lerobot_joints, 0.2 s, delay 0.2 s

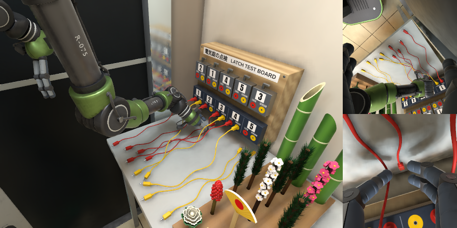R joints 33 4 73 -51 -70 -19, 439 -598 819, 44 -61 -66, 89 40 22, 22, tips 0 -20 145, 12 19 147, -12 19 147. L joints -60 -2 140 -25 -94 -144, 309 -91 1113, 8 -21 -97, 96 -26 14, 126, tips 0 75 145, 12 -74 147, -12 -74 147. Torso joints 727. Base. Camera -282 -404 1370, 83 -4 -56, -5 -100 0
{"right_j1.pos": 33.3, "right_j2.pos": 3.8, "right_j3.pos": 73.1, "right_j4.pos": -51.4, "right_j5.pos": -70.1, "right_j6.pos": -19.3, "right_grip.pos": 17, "right_thumb_x.pos": 0.0, "right_thumb_y.pos": -20.0, "right_thumb_z.pos": 145.4, "right_index_x.pos": 11.5, "right_index_y.pos": 19.0, "right_index_z.pos": 146.8, "right_middle_x.pos": -11.5, "right_middle_y.pos": 19.2, "right_middle_z.pos": 146.7, "left_j1.pos": -59.8, "left_j2.pos": -1.9, "left_j3.pos": 139.7, "left_j4.pos": -24.7, "left_j5.pos": -93.8, "left_j6.pos": -144.0, "left_grip.pos": 100, "left_thumb_x.pos": 0.0, "left_thumb_y.pos": 75.2, "left_thumb_z.pos": 145.4, "left_index_x.pos": 11.5, "left_index_y.pos": -74.1, "left_index_z.pos": 146.5, "left_middle_x.pos": -11.5, "left_middle_y.pos": -74.1, "left_middle_z.pos": 146.5, "t1.pos": 727.2, "forward.pos": 0.0, "left.pos": 0.0, "turn_left.pos": 0.0}

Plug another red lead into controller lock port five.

{"right_j1.pos": 31.7, "right_j2.pos": 7.4, "right_j3.pos": 66.4, "right_j4.pos": -54.6, "right_j5.pos": -75.4, "right_j6.pos": -13.3, "right_grip.pos": 18, "right_thumb_x.pos": 0.0, "right_thumb_y.pos": -19.8, "right_thumb_z.pos": 145.5, "right_index_x.pos": 11.5, "right_index_y.pos": 19.1, "right_index_z.pos": 146.7, "right_middle_x.pos": -11.5, "right_middle_y.pos": 18.5, "right_middle_z.pos": 146.7, "left_j1.pos": -59.7, "left_j2.pos": -1.8, "left_j3.pos": 139.6, "left_j4.pos": -24.6, "left_j5.pos": -93.8, "left_j6.pos": -144.1, "left_grip.pos": 100, "left_thumb_x.pos": 0.0, "left_thumb_y.pos": 75.2, "left_thumb_z.pos": 145.4, "left_index_x.pos": 11.5, "left_index_y.pos": -74.1, "left_index_z.pos": 146.5, "left_middle_x.pos": -11.5, "left_middle_y.pos": -74.1, "left_middle_z.pos": 146.5, "t1.pos": 727.1, "forward.pos": 0.0, "left.pos": 0.0, "turn_left.pos": 0.0}
